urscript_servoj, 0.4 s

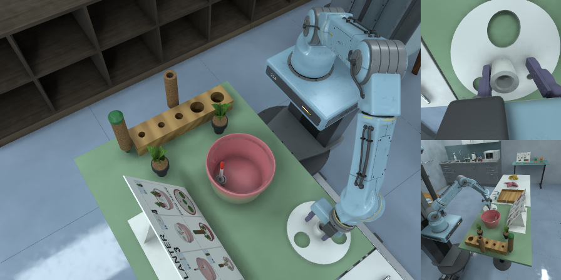R joints -56 54 0 85 -32 40 61, 444 492 25, 26 1 -97, 3 -100 0, 56. Torso joints 509. Camera 882 530 1011, -30 -41 -86, -83 56 2
servoj([-0.9740, 0.9405, -0.0021, 1.4809, -0.5545, 0.6908, 1.0621])
rq_move(58)
set_torso([0.509])

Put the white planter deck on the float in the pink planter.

rq_move(168)
